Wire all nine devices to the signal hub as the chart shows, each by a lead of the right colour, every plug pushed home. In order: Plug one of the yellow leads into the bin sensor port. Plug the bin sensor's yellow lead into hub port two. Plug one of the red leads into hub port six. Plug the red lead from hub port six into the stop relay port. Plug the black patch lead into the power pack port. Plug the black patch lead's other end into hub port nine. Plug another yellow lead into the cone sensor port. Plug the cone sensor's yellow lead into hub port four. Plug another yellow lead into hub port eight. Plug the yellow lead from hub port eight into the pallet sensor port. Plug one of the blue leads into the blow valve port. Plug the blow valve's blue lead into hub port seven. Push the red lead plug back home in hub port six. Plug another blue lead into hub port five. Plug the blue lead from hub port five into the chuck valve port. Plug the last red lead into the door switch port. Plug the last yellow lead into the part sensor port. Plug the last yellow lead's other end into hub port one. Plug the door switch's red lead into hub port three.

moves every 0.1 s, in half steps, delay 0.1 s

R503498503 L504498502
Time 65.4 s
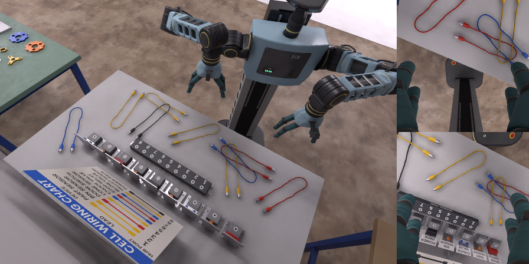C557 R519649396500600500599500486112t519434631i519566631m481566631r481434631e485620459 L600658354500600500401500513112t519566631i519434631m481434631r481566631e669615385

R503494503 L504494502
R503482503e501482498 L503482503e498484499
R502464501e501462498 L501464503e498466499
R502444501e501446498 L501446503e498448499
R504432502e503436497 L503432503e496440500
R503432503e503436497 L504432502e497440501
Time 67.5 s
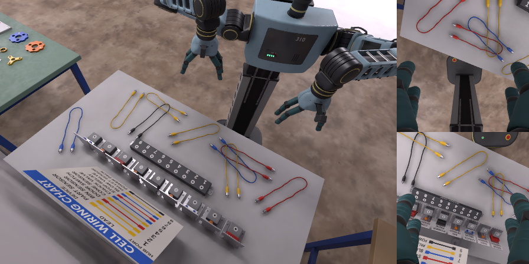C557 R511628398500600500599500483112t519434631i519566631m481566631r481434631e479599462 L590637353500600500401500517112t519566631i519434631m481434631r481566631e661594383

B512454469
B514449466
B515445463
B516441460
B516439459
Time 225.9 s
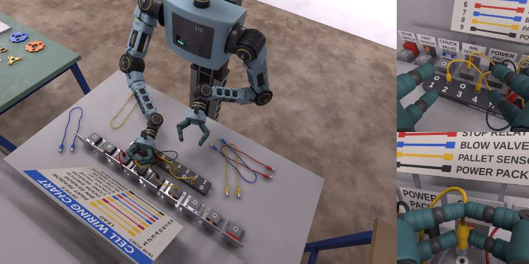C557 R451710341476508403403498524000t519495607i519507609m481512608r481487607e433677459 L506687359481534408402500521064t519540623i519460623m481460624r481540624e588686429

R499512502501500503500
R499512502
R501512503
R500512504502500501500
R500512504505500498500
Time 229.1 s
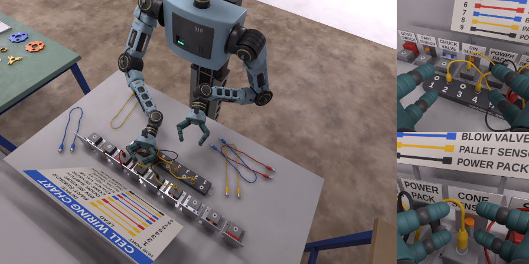C557 R452709345476514404403496524025t519479609i519521609m481521609r481479609e430677462 L506687359480534408402500521064t519540623i519460623m481460624r481540624e588686429

R524422612495474481500t500483511i500518512m500518512r500482512
R519414610492468468500t500484513i500519514m500519514r500482514
R499420610492464458500m500515512
R478440614496462453500t500494505
R457470617501460452500i500502502
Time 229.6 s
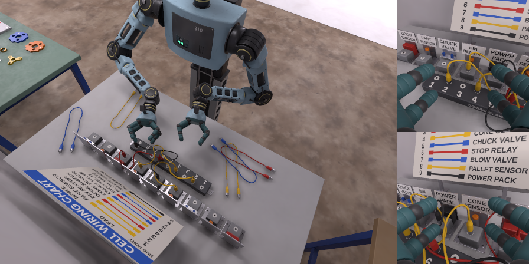C557 R455693365494514401401512507058t519463621i519538621m481538621r481462622e413673479 L506687359480534408402500521064t519540623i519460623m481460624r481540624e588686429

R447498615506460455500
R443516609514462462500
R443528604522464468500
R440536601533468477500
R439542602544470484500
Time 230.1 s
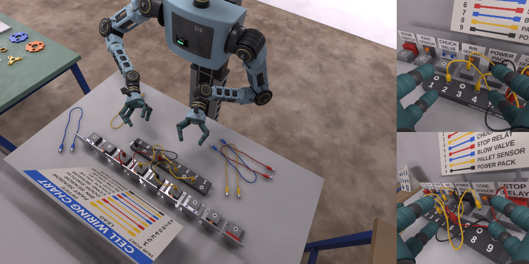C557 R446691387524516404410541484063t519460623i519540623m481540624r481460623e403661506 L506687360480534408402500521064t519540623i519460623m481460624r481540624e588686429

R439544602553474492500e486426570
R445542600558476496500t500505495i500492492m500492492r500508492e471404542
R454538593560482502500t500513487i500486487m500486487r500514487e467400521
R462536584560490506500t500513488 L502500501
R471534579561496510500t500510491i500491491m500491491r500509491
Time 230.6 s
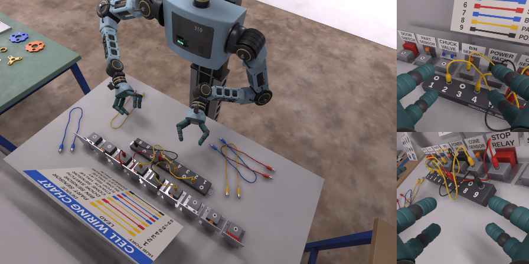C557 R435700407542543420416553485051t519466618i519533618m481534618r481467618e400647520 L506687360481534408402500521064t519540623i519460623m481460624r481540624e588686429

R474534576561500515500t500508496i500492495m500492495r500508495
R476536577564502518500t500503499i500495498m500495498r500505498
R477538581566506524500t500502499i500498499m500498499r500502499
R477540586568510529500t500503498i500496498m500495497r500504498
R476542592568514533500t500507496i500491495m500490494r500509495
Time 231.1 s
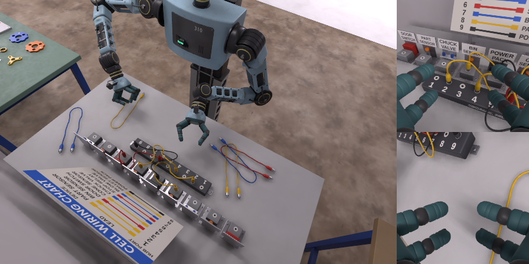C557 R431708423538575446412547505028t519478609i519522609m481522609r481478609e397636521 L506687360481534408402500521064t519540623i519460623m481460624r481540624e588686429

R474542598567516537500t500502500i500497499m500497499r500503499
R474544604564518538500t500499502i500502502m500502502r500498502
R472544612560518538500t500497502i500504503r500496503
R471544616554518538500
R475536600540514530500
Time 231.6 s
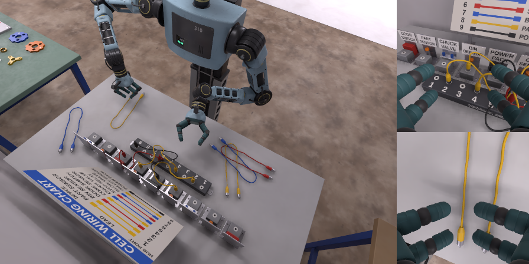C557 R426717443514597482406519529023t519480609i519520609m481519608r481481609e397636521 L506687359481534408402500521064t519540623i519460623m481460624r481540624e588686429

R480526578526510522500
R489514547
R494506526
hold
hold
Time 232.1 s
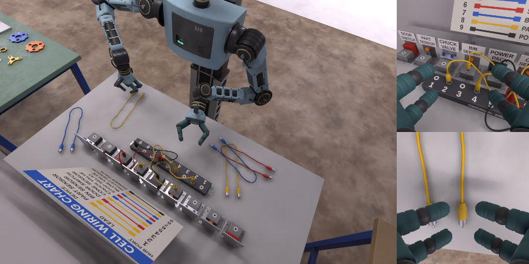C557 R422722458500600499407500537025t519479609i519520609m481521609r481480609e398634523 L506687360481534408402500521064t519540623i519460623m481460624r481540624e588686429

hold
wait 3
R503500499
hold
hold
R503498499
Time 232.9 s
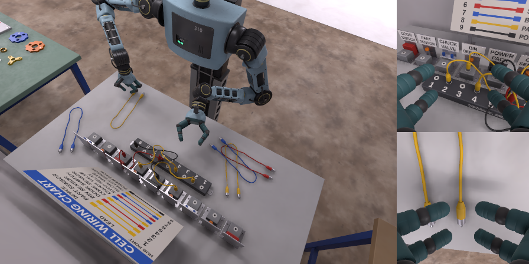C557 R421722458500600500407500537025t519479609i519520609m481521609r481480609e398634523 L506687360481534408402500521064t519540623i519460623m481460624r481540624e588686429

hold
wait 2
R504514502
R504528502500498500500
R504546502
R504552502
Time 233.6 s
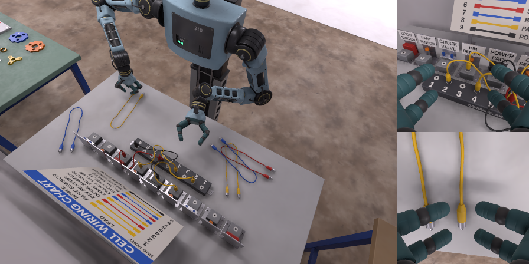C557 R422725458500600500407500537025t519479609i519520609m481521609r481480609e398636522 L506687360481534408402500521064t519540623i519460623m481460624r481540624e588686429

R504550500500498500500
R504542502
R504530502
R504520502t500505500i500495500m500495500r500505500
R502512501
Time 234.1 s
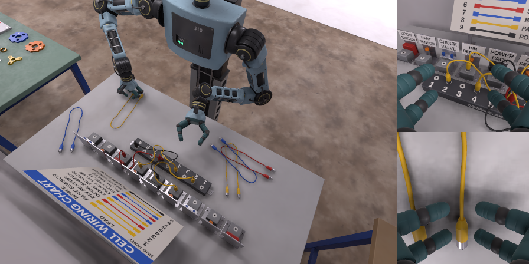C557 R422734458500600500407500536025t519479609i519520609m481521609r481480609e399642521 L506687360481534408402500521064t519540623i519460623m481460624r481540624e588686429

Rt500505500i500495500m500495500r500505500
R502504501t500505500i500495500m500495500r500505500
Rt500505500i500495500m500495500r500505500
R502504501t500505500i500495500m500495500r500505500
Rt500505500i500495500m500501500r500499500
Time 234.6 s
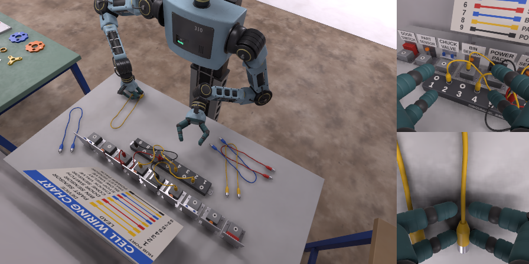C557 R422735458500600500407500536009t519488609i519513609m481514609r481486609e399643521 L506687360481534408402500521064t519540623i519460623m481460624r481540624e588686429

R500506500t500505500i500495500
Rt500505500i500495500m500501500r500499500
R500506500t500505500i500495500
Rt500502499i500497498m500497499r500503499
R500508500t500506495i500490493m500489494r500510494
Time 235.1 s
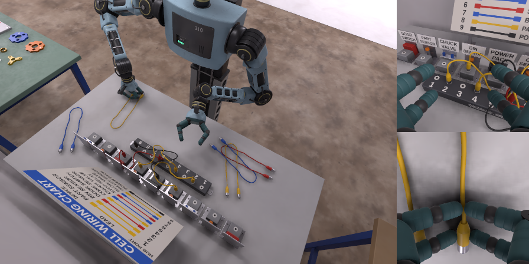C557 R422735458500600500407500536001t519492609i519509609m481515609r481486609e399643521 L506687360481534408402500521064t519540623i519460623m481460624r481540624e588686429

Rt500510491i500485487m500484488r500516488
Ri500484486m500484487r500516487
Ri500485487m500485488r500515488
Ri500485488m500485489r500515489
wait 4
R503496499
R507486494499500497500
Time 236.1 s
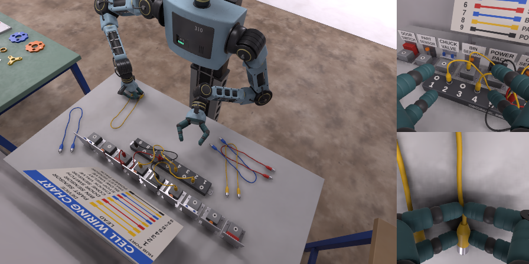C557 R422735458500600500407500536000t519493608i519508607m481512607r481488607e399644521 L506687360481534408402500521064t519540623i519460623m481460624r481540624e588686429

R517464479497498492500
R530446465492496484500
R545442450485494468500
R556446439476492453500
R561456432469494444500
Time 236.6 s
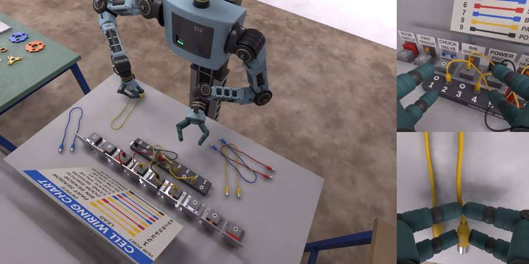C557 R426729453508600497406509534000t519493608i519508607m481513608r481488608e398642520 L506687360481534408402500521064t519540623i519460623m481460624r481540624e588686429

R560464430462496441500
R557472433455500442500
R552474433449506446500
R551476435447512451500
R549478436445518455500
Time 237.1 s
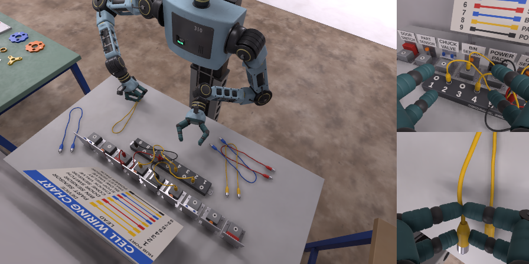C557 R439722439545586474417551523000t519493608i519507607m481512608r481488608e398641521 L506687359481534408402500521064t519540623i519460623m481460624r481540624e588686429

R547480435444526463500i500487489r500515488
R544480436443532470500
R546480437446540479500
R546480437451546488500
R547482440457548499500
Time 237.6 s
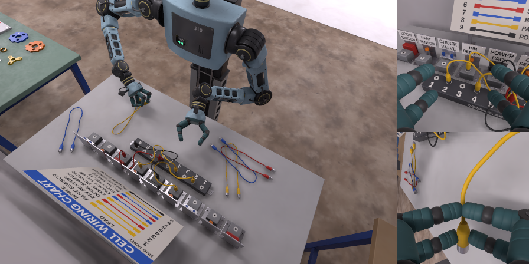C557 R449716425556555438436576511000t519494607i519506607m481512608r481488608e401647522 L506687359481534408402500521064t519540623i519460623m481460624r481540624e588686429

R546480441463550506500e518552484
R547478444469548513500
R547478446477546519500
R548478449484546528500
R550480447488546534500
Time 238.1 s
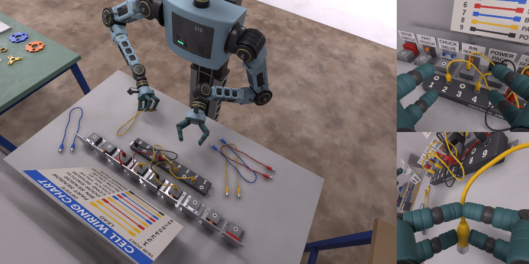C557 R457712412530537412437577511000t519494607i519506607m481512608r481488608e405658519 L506687360481534408402500521064t519540623i519460623m481460624r481540624e588686429

R554480445494544541500
R556480439497544544500
R557482433501542550500
R554486427501542555500
R540502426502540557500
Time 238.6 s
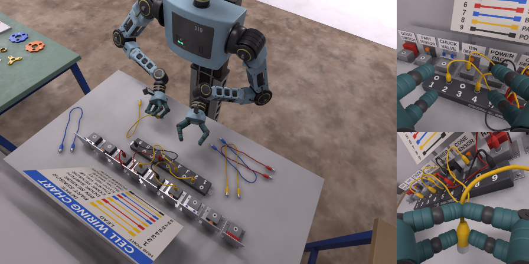C557 R465708400492534406424559528000t519494607i519505607m481512607r481488608e417677505 L506687360481534408402500521064t519540623i519460623m481460624r481540624e588686429

R520518426503540560500
R494528426500538561500e595534403
R469530424500536563500e577518405
R448520417496534561500e562504405
R435510412495534559500e554494403
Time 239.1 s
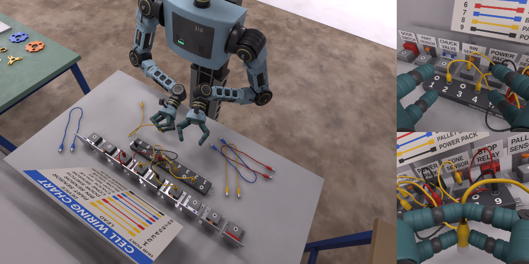C557 R467711384455524414417526550000t519494607i519505607m481512607r481488608e438689486 L506687359481535408402500521064t519540623i519460623m481460624r481540624e588686429

R430500410492528549500e544484406
R433496413494522541500e535478413
R444494431495514526500
R459494452
R476496475
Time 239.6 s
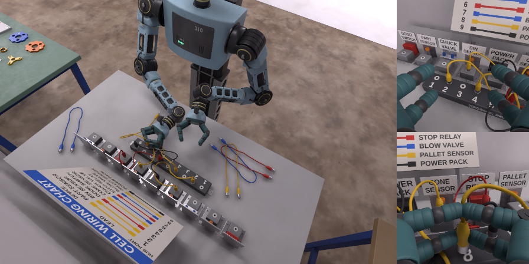C557 R454712367436502424424501564000t519494607i519505606m481512607r481488608e447686468 L506687359481535408402500521064t519540623i519460623m481460624r481540624e588686429

hold
hold
hold
hold
hold
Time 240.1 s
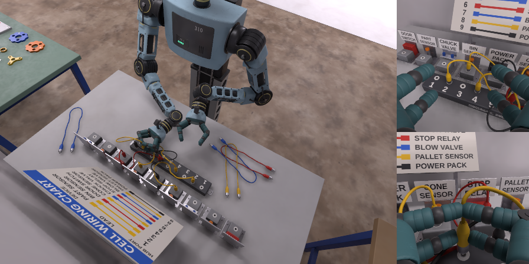C557 R450712363435500424424500565000t519494607i519505606m481512607r481488608e447685465 L506687359481534408402500521064t519540623i519460623m481460624r481540624e588686429

hold
R498498504
hold
hold
hold
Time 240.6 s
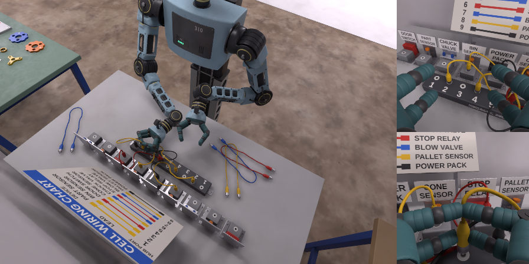C557 R450712364435500424424500565000t519494607i519505606m481512607r481488608e447685465 L506687359481534408402500521064t519540623i519460623m481460624r481540624e588686429

R499500502
hold
hold
R499498502
hold
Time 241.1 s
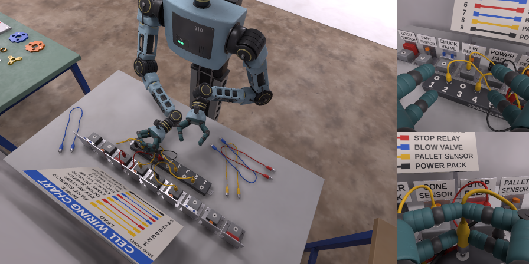C557 R450712364435500424424500565000t519494607i519505606m481512607r481488608e447685465 L506687359481534408402500521064t519540623i519460623m481460624r481540624e588686429

hold
hold
R500502500501502503500
R498504499502502505500
R498508499
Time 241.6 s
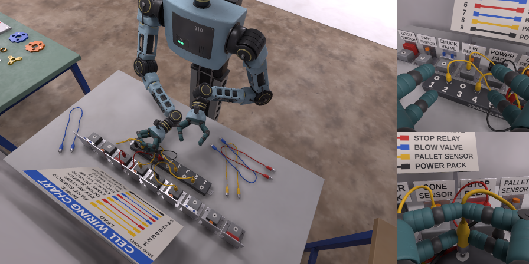C557 R450712363435500424424500565000t519494607i519505606m481512607r481488608e447685465 L506687359481534408402500521064t519540623i519460623m481460624r481540624e588686429

R500510500
R499512502
R501514503
R500514504
R500516504
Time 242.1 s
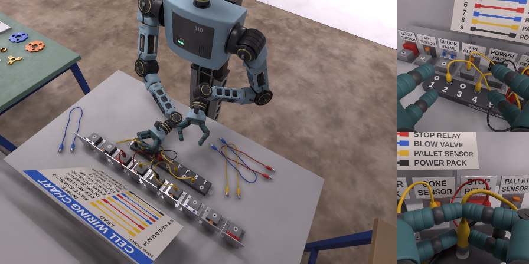C557 R450714363434499425425498566000t519494607i519505606m481512607r481488608e449685464 L506687359481534408402500521064t519540623i519460623m481460624r481540624e588686429

R500518504502500501500
R498520504
R498520504
hold
R498508504
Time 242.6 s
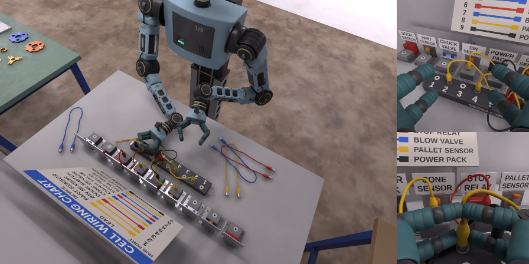C557 R450716363434500425425497566000t519494607i519505606m481512608r481488608e450685464 L506687360481534408402500521064t519540623i519460623m481460624r481540624e588686429

R498502504
Rr500516487
R498502504
hold
hold
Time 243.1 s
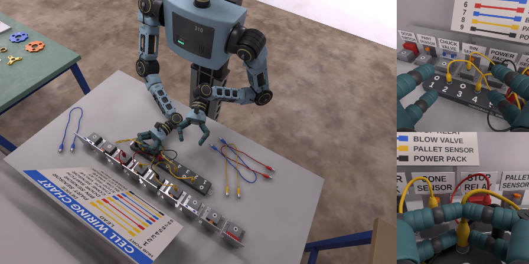C557 R450716363434500425425497566000t519494607i519505606m481512608r481488608e450685464 L506687359481534408402500521064t519540623i519460623m481460624r481540624e588686429

R499500502
Rt500505496i500492493m500489492r500512490
Rt500495500i500503499m500498497r500502496
Rt500488502i500513502m500507501r500493500
Rt500488502i500516503m500509502r500492501
R500500504t500487502i500516503m500510502r500492501
R502498505t500494501i500508502m500505501r500493501
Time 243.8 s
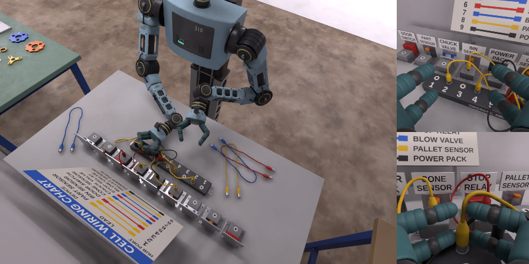C557 R450716363434500425425497566013t519485608i519514608m481516608r481483608e450685464 L506687359481534408402500521064t519540623i519460623m481460624r481540624e588686429

R504498506i500503501r500494501
R510498513i500499500
R519496523
R536492543502498496500e495512528
R550486560508498492500r500501500e489516541
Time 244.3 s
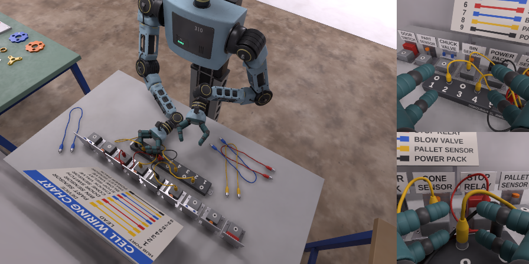C557 R451715365434500425425497566026t519479609i519521609m481521609r481476609e450686465 L506687359481534408402500521064t519540623i519460623m481460624r481540624e588686429

R550480562520494483500e478516552
R543474553534488471500r500503500e472514556
R531468539542484461500e467508551
R523462527543478455500e464504544
R517460520527472451500e455500544
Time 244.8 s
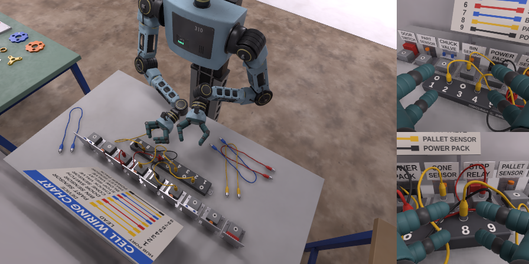C557 R460712375440521423421498561026t519479609i519521609m481521609r481478609e445689475 L506687359480534408402500521064t519540623i519460623m481460624r481540624e588686429

R515456517507466448500e441494551
R510458517485464448500
R506460516469464450500
R505462515459464454500
R503464514453464456500t500495501i500505501m500504501r500495501
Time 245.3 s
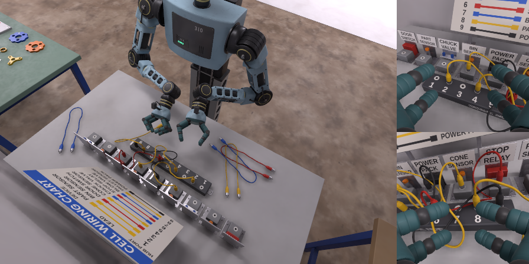C557 R464705378469541414413524543025t519479609i519521609m481521609r481479609e434687486 L506687359480534408402500521064t519540623i519460623m481460624r481540624e588686429

R503466512453462463500t500484510i500518512m500517512r500482512
R503468512455458468500t500485512i500515512m500514512r500486512
R504472510460456472500t500489510i500511510r500489510
R504472510464454476500t500493506i500508506m500508506r500493506
R504474510472454479500
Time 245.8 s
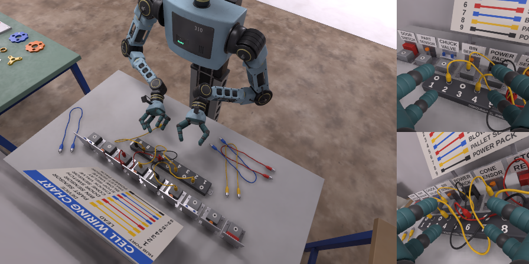C557 R465697380501516401417555507055t519464621i519535620m481535620r481465620e425683499 L506687359480534408402500521064t519540623i519460623m481460624r481540624e588686429

R507478509478452484500i500503502e580530558
R503482514485450489500
R500484522492448494500
R496480529500444500500
R499476534509442508500
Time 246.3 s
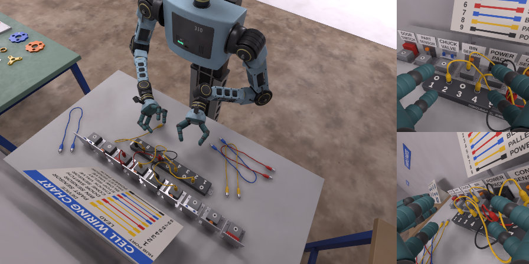C557 R467692381535499406427562472064t519460624i519540623m481540623r481460624e435686508 L506687359481534408402500521064t519540623i519460623m481460624r481540624e588686429

R498478536521448517500
R497484538528458525500t500505495i500492492m500492492r500508492
R497492538536470528500t500514487i500487487m500486487r500513487
R498496536537482531500i500488488r500512488
R497498533537494531500t500510490i500491491m500491491r500509491
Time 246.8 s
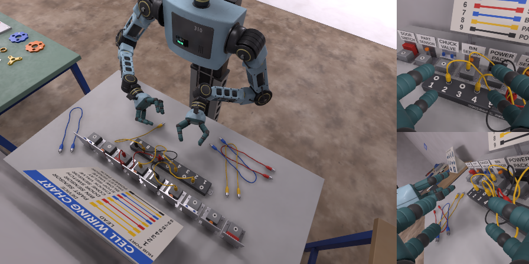C557 R467689389563516424433560457051t519465619i519533618m481534618r481467618e415676505 L505687359481534408402500521064t519540623i519460623m481460624r481540624e588686429

R496500529535502530500t500508495i500492495m500492495r500508495
R496502529537510531500t500503499i500495498m500495498r500505498
R495506526538516529500t500503500m500498499r500502499
R495510526541524530500t500503499i500496498m500495498r500505498
R494514524541530530500t500507496i500490495m500490494r500510494
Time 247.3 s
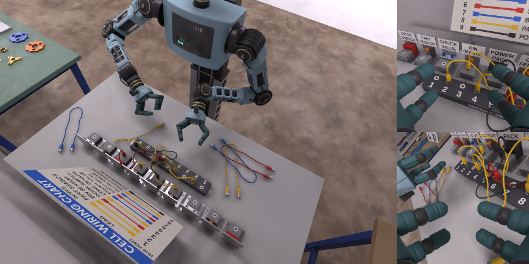C557 R466690395556547432421554472029t519477610i519522609m481523609r481478610e405665503 L506687359481534408402500521064t519540623i519460623m481460624r481540624e588686429

R494518524543536531500t500502499i500497499m500497499r500503499
R493522523546540530500t500499501i500502501m500502501r500498501
R493526521547544528500
R494532519550546525500m500503502
R497538518551548524500
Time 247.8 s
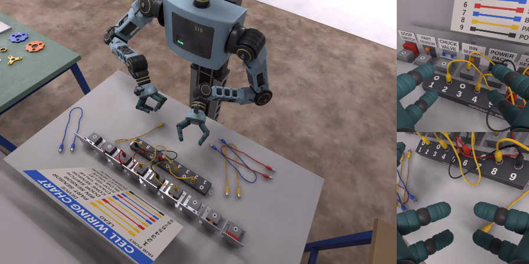C557 R464695400528575441409540507023t519480609i519520608m481520608r481481608e408670495 L506687359481534408402500521064t519540623i519460623m481460624r481540624e588686429

R499542517552548520500
R502548516556548517500
R503556514560544512500e554520414
R503564512562540507500e552516422
R506570511560532502500e549512436
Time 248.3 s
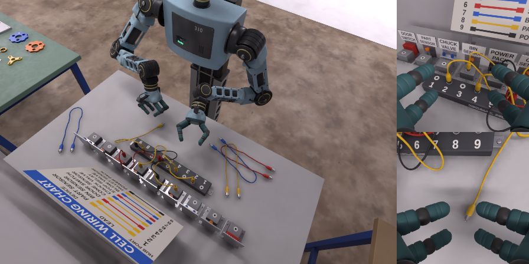C557 R463704403502594467414519548025t519479609i519521609m481521609r481479609e418677479 L506687359481534408402500521064t519540623i519460623m481460624r481540624e588686429

R505566509548524499500
R505556509534514497500
R503536508519508497500
hold
hold
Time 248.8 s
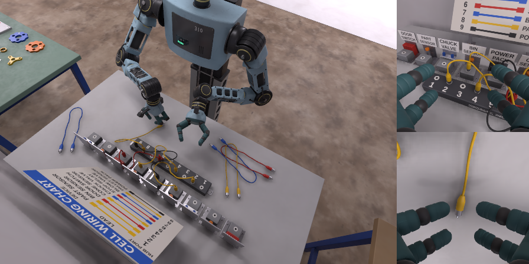C557 R463717405500600498423501564025t519479609i519521609m481521609r481479609e425679470 L506687359481535408402500521064t519540623i519460623m481460624r481540624e588686429

hold
hold
R500518500500506500500
R498538499500516500500
R498562499500528500500
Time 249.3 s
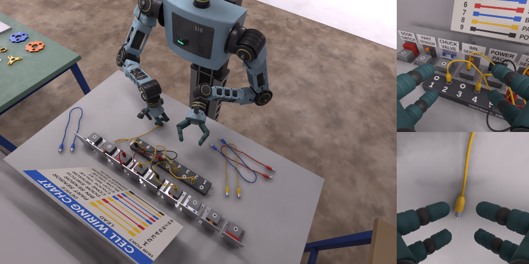C557 R463719405500600500425500566025t519479609i519521609m481521609r481479609e426679470 L506687359481534408402500521064t519540623i519460623m481460624r481540624e588686429

R498574499500534500500
R498572499500528500500
R500560500
R499544502
R499528502t500505500i500496500m500495500r500505500
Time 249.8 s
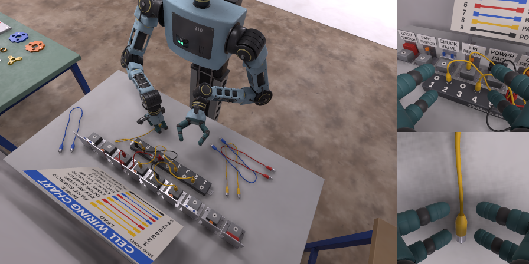C557 R463732405500600501437500578025t519479609i519521609m481521609r481479609e429682473 L506687359481534408402500521064t519540623i519460623m481460624r481540624e588686429

R499518502
Rt500505500i500495500m500495500
R501506503t500505500i500496500m500495500r500505500
R501504503t500505500i500496500m500495500r500505500
Rt500505500i500496500m500495500e509506504
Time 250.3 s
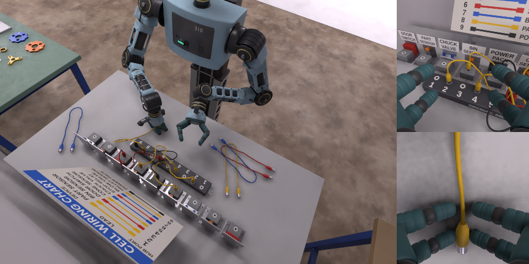C557 R463735405500600500438500578013t519486609i519516608m481515609r481485609e430683474 L506687359481534408402500521064t519540623i519460623m481460624r481540624e588686429

R499504502t500505501i500496501m500501501r500499501
R499506502t500505500i500496500e518510508
Rt500505500i500495500r500499500e518510508
R501508503t500505500i500495500
hold
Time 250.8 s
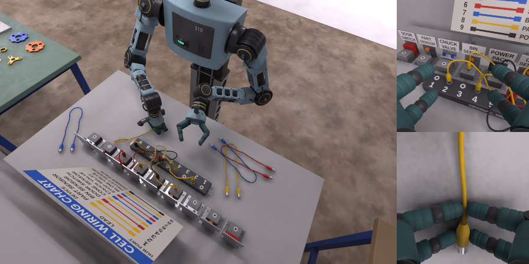C557 R463735405500600500438500578001t519493609i519511609m481514609r481485609e432684475 L506687359481534408402500521064t519540623i519460623m481460624r481540624e588686429

Rt500502498i500497498m500496498r500504498
Rt500506495i500490493m500489494r500511494
Rt500510491i500485487m500484488r500516488
Ri500484487m500484488r500516488
Ri500485488
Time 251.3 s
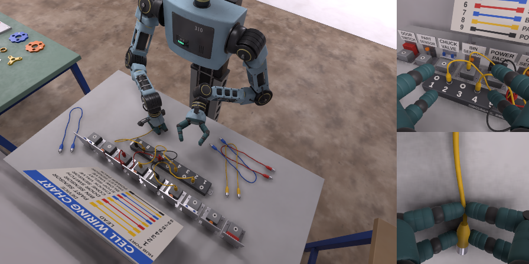C557 R463735405500600500438500578000t519494608i519510607m481512607r481488607e433685475 L506687359481534408402500521064t519540623i519460623m481460624r481540624e588686429

hold
R497500503
R496492500
R488476497496496498500
R481454494492488492500
R479440493482476486500
